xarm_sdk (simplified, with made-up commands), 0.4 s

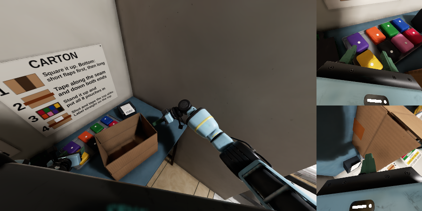R 497 93 144, -21 80 -56, -88 10 47, 0. L 294 511 76, 70 45 -55, 47 -87 -11, 71. Base. Head 9 41. Camera 95 12 649, 74 11 -66, 15 -99 0
right.set_servo_cartesian([496.5, 93.5, 143.6, 140.0, 43.3, -126.2])
right.set_gripper_position(0)
left.set_servo_cartesian([294.2, 510.8, 75.5, -169.0, -55.9, 19.2])
left.set_gripper_position(549)
base.move(0.0, 0.0, 0.0)
head.move(8.5, 41.3)

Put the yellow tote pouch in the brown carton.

right.set_servo_cartesian([497.4, 93.8, 143.9, 140.1, 43.3, -127.1])
right.set_gripper_position(1)
left.set_servo_cartesian([285.3, 512.2, 82.2, -167.3, -43.5, 43.4])
head.move(8.7, 41.4)
